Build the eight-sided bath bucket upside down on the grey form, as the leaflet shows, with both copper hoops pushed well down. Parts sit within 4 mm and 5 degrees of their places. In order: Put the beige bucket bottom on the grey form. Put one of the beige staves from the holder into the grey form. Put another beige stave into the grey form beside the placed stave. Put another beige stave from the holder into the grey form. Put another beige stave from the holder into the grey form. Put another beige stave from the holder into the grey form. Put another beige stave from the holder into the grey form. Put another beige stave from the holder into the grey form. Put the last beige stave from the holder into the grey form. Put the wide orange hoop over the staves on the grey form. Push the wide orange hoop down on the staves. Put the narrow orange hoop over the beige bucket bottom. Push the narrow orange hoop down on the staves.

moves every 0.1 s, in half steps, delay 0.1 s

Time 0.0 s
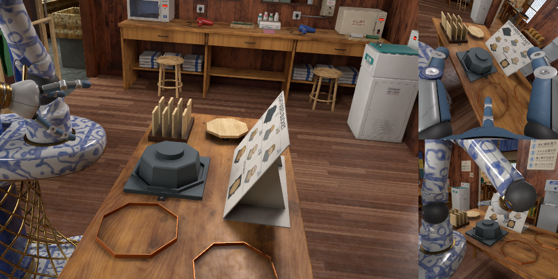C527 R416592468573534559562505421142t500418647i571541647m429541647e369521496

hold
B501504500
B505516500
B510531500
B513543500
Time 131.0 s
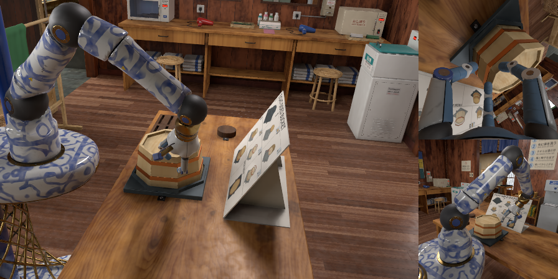C527 R484640484485585551477447582044t500470646i526515646m474515646e426541461

hold
hold
hold
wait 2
R498510510
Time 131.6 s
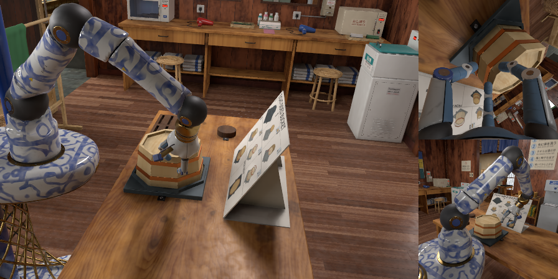C527 R484640484485585551477447581044t500470646i526515646m474515646e426541460

R496520517
R498520515
R498516510499500499500
R498516504
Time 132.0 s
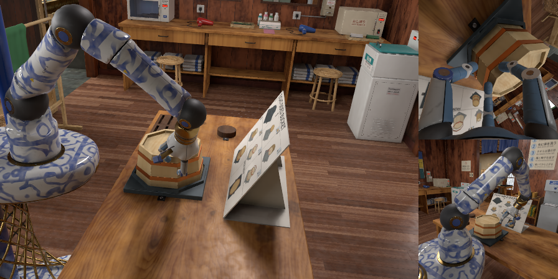C527 R484643487485585551477447581044t500470646i526515646m474515646e427542461

R501514499
R503508492
R505504485m500500501
R505508485
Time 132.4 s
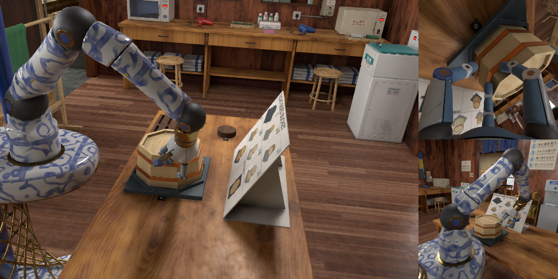C527 R484645487485585551476447582045t500470646i526516646m474515646e428543460

R503514489
R500522497
R498526507
R495516515
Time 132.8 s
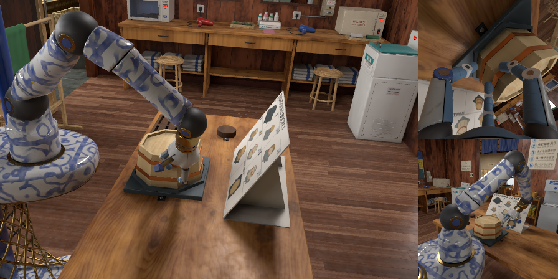C527 R485648484485585551476447582044t500470646i526515646m474515647e429545459

R493504520
R494490517
R495482515
R497478511i500503501m501504500
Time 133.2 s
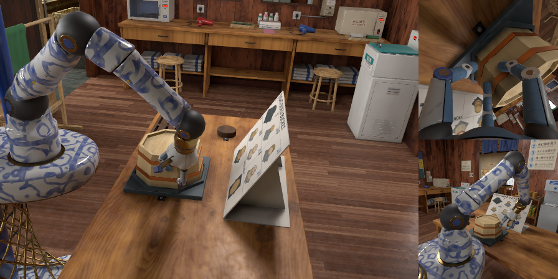C527 R484650487486585550477448582043t500470646i526513646m473512647e429545459

R497478508m501505500
R502486496
R505492485i499506501m501506500
R507492478i499507500m501507500
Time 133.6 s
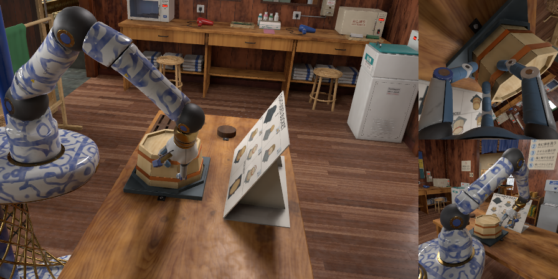C527 R484646488486585550477448582043t500470646i527512646m473512646e428543460

R507484475i499503500m501503500
R505472482i500499500m500499500
R503466489
R502476496
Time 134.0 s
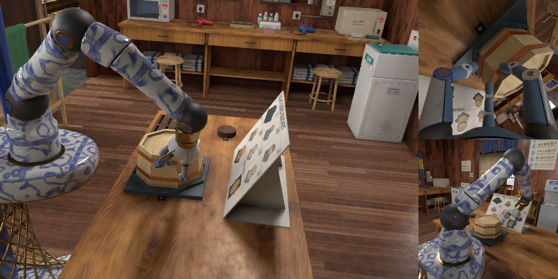C527 R485643483486585550476448582045t500470646i526517647m474517646e427543459

hold
hold
hold
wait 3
R500486494t500494500i505503500m495503500
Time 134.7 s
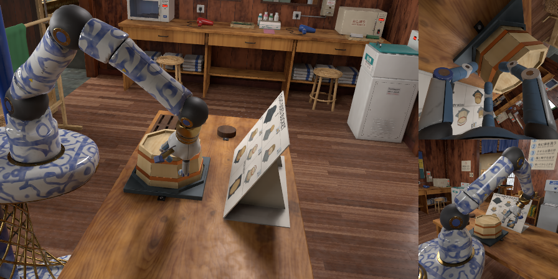C527 R485640483486585550476448582044t500470646i526515647m474515646e426542460

R502468490t500488500i510506500m490505500
R505442482t500489500i511506500m490506500
R508422473t500493500m493504500
R509408468
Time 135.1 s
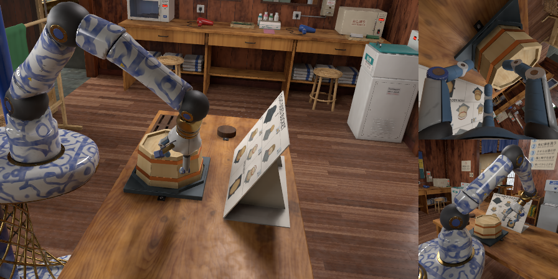C527 R486633480486585550476448582063t500460646i534520647m466520646e424540460

R509404468
R509406468
R507414469
R505434476
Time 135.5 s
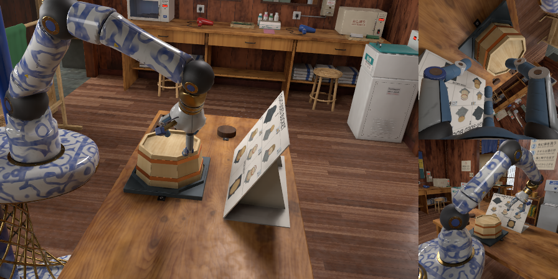C527 R488614474486585550476448582070t500457646i537522647m463521646e420537461

R503458486
R502480493
hold
R500500500
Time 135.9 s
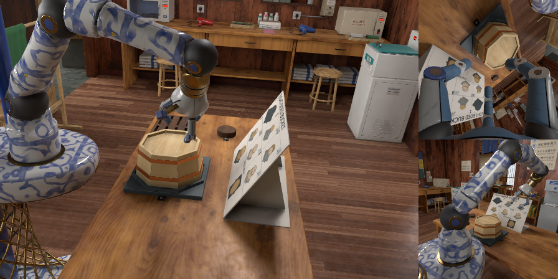C527 R489604470486585550476448582070t500457646i537522647m463521646e420536461

hold
hold
hold
hold
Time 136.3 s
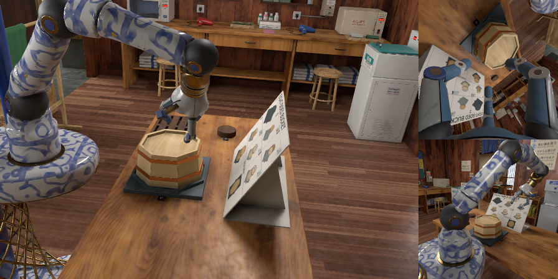C527 R489604470486585551476447582070t500457646i537522647m463521646e420536461

hold
hold
hold
hold
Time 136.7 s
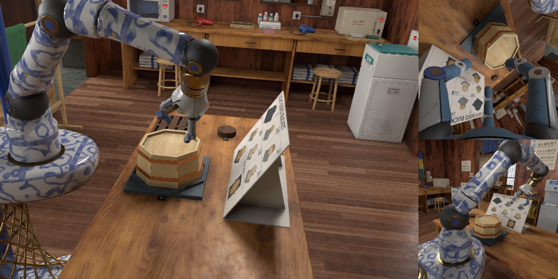C527 R489604470486585551476447582070t500457646i537522647m463521646e420536461

done
